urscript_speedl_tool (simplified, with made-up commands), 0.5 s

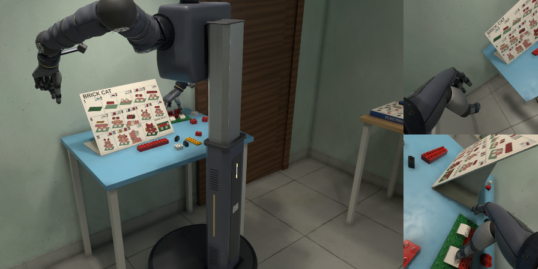R -175 671 1907, 0 100 0, -86 0 -52, 96, tips 15 -12 123, 24 106 124, 6 106 126, -10 41 66, -22 39 60. L -499 349 1162, 0 100 0, 58 0 -81, 31, tips 15 -15 124, 15 -78 125, 6 -43 74, -10 -40 66, -21 -40 59. Base. Camera 722, 0 39 92, 100 1 0

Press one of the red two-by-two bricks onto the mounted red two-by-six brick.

right: speedl(in_tool([0.083, -0.083, -0.020, 0.00, 0.00, 0.07]), a=5)
right: rq_move(69)
right: set_thumb([0.000, 0.040, 0.003])
right: set_index([0.000, -0.032, 0.003])
right: set_middle([0.000, -0.032, -0.001])
right: set_ring([0.000, 0.000, 0.000])
right: set_little([0.000, 0.000, 0.000])
left: speedl(in_tool([0.000, 0.000, 0.000, 0.00, 0.00, 0.00]), a=5)
left: rq_move(173)
left: set_thumb([0.000, 0.000, 0.000])
left: set_index([0.000, 0.000, 0.000])
left: set_middle([0.000, 0.000, 0.000])
left: set_ring([0.000, 0.000, 0.000])
left: set_little([0.000, 0.000, 0.000])
set_base([0.000, 0.000, 0.000])
